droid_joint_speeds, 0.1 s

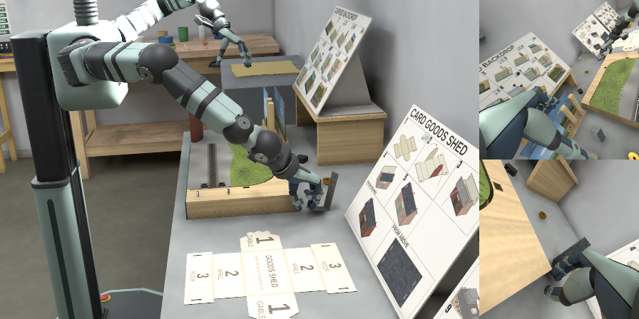R joints 104 45 12 59 -15 -24 -58, 600 -442 28, 3 2 -100, 93 36 4, 19, tips 12 24 104, 20 55 105, 5 54 105, -9 34 55. L joints 120 58 82 119 58 -10 -39, 462 139 267, -13 -28 -95, -91 42 0, 81, tips 13 10 103, 18 -89 104, 3 -89 105, -11 -90 102. Torso joints 783. Base. Camera 413 -1608 590, 3 94 -35, 100 -5 -5

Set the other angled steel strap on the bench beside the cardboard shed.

[-0.08, -0.01, 0.03, -0.02, -0.02, 0.04, 0.01, 0.77, 0.000, 0.000, 0.000, 0.000, 0.000, 0.000, 0.000, 0.000, 0.000, 0.000, 0.000, 0.000, 0.00, 0.00, 0.00, 0.00, 0.00, 0.00, 0.00, 0.00, 0.000, 0.000, 0.000, 0.000, 0.000, 0.000, 0.000, 0.000, 0.000, 0.000, 0.000, 0.000, 0.000, 0.000, 0.000, 0.00]
